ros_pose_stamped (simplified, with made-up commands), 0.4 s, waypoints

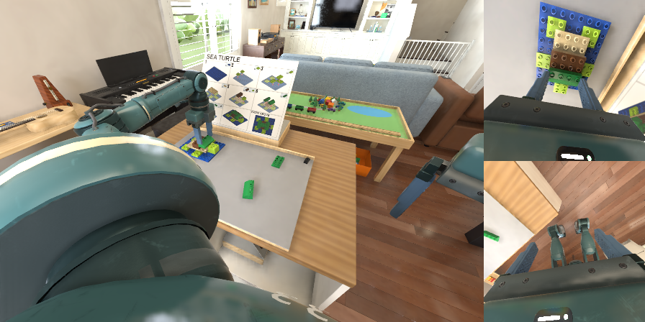R 352 -8 247, 0 0 -100, 0 -100 0, 110. L 341 637 76, 1 -1 -100, 91 42 1, 56. Base. Head 52 40. Camera 81 67 465, 47 60 -64, 79 -61 0
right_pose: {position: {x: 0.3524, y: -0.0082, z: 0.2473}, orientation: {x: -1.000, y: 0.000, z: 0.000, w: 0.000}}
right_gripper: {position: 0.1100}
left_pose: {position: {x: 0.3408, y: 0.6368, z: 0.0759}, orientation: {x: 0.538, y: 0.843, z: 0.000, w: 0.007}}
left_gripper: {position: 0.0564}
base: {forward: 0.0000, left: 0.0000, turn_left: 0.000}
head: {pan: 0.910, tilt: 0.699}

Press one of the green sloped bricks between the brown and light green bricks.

right_pose: {position: {x: 0.3524, y: -0.0083, z: 0.2473}, orientation: {x: -1.000, y: 0.000, z: 0.000, w: 0.000}}
left_pose: {position: {x: 0.3397, y: 0.6372, z: 0.0649}, orientation: {x: 0.537, y: 0.843, z: 0.000, w: 0.007}}
left_gripper: {position: 0.0466}
base: {forward: 0.0000, left: -0.0001, turn_left: 0.000}
